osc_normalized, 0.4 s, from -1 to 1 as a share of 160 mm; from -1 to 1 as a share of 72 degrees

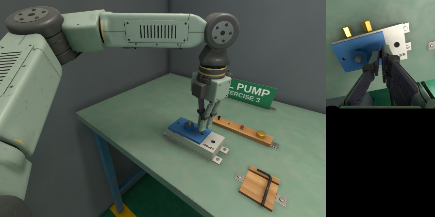R 616 -249 88, 0 0 -100, -74 -67 0, 4. Camera 221 -183 373, 85 12 -52, 13 -99 -1

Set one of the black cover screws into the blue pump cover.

[0.003, -0.001, -0.101, 0.000, 0.000, 0.000, 1.00]
